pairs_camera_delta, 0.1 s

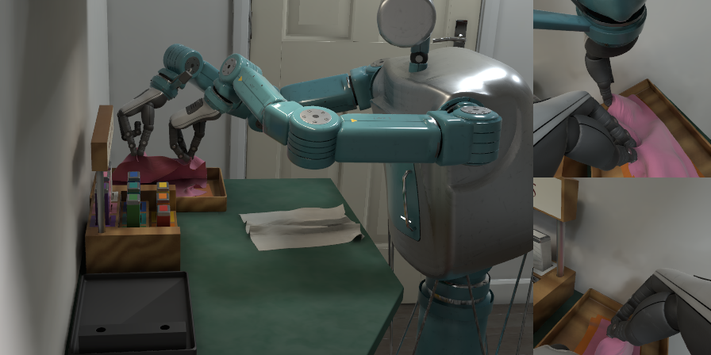R -279 -60 1709, 3 100 -5, -99 2 -14, 0, tips 15 40 125, 16 53 126, 6 45 63. L -175 -53 1730, -9 84 53, 98 -3 22, 0, tips 14 -38 125, 20 -49 125, 5 -47 126. Base. Camera 1416, 4 -95 -32

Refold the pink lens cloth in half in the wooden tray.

R: position x=-1 y=-10 z=+8 rotation rx=+0.0 ry=+0.0 rz=-0.1 grip=+1 thumb thumb_x=+0 thumb_y=+12 thumb_z=-4 index index_x=+2 index_y=-12 index_z=-4 middle middle_x=+0 middle_y=+0 middle_z=+0 | L: position x=-1 y=-10 z=+7 rotation rx=+0.0 ry=+0.0 rz=+0.1 thumb thumb_x=+4 thumb_y=-23 thumb_z=-9 index index_x=-1 index_y=+16 index_z=-7 middle middle_x=+0 middle_y=+7 middle_z=-4 | base forward=+0 left=+0 turn_left=+0.0
